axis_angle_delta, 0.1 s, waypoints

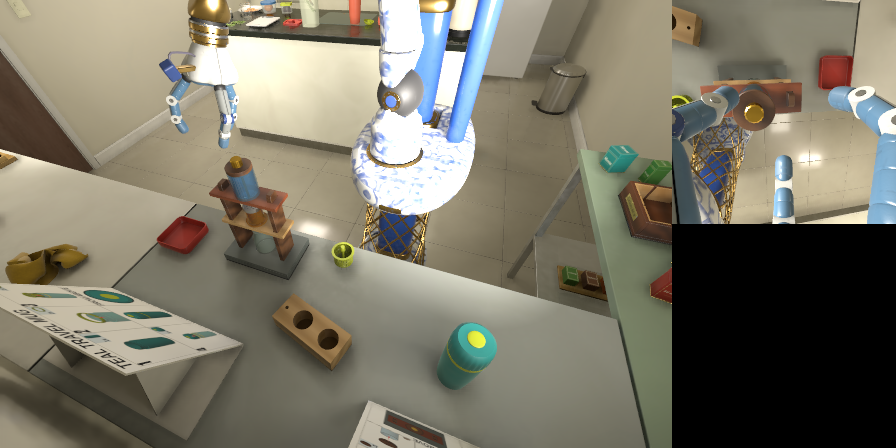R 402 -290 388, 26 -18 -95, -49 -87 3, 84, tips 0 -50 146, 43 25 146, -43 25 146. Base. Camera 799 148 679, -62 -29 -73, -37 93 -5

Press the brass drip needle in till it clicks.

position: -3.2 2.1 0.9; rotation: 0.86 -0.39 0.33 7.5; gripper: 8.3; thumb: 0.0 0.0 0.0; index: -0.1 0.0 0.1; middle: 0.0 0.0 0.1
base: 0.0 0.0 0.0
